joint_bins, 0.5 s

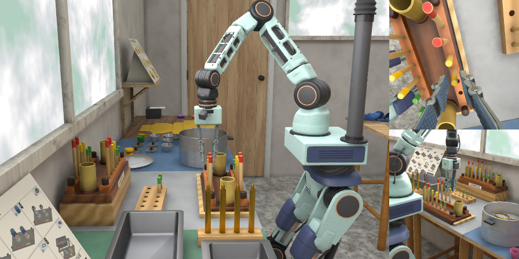R joints 39 34 59 122 -41 47 -45, 418 67 144, -1 0 -100, 100 1 -1, 26. Torso joints 386. Base. Camera 490 1442 541, -2 -98 -21, -100 2 0

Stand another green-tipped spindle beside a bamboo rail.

106 141 124 78 136 162 117 53 128 128 128 128
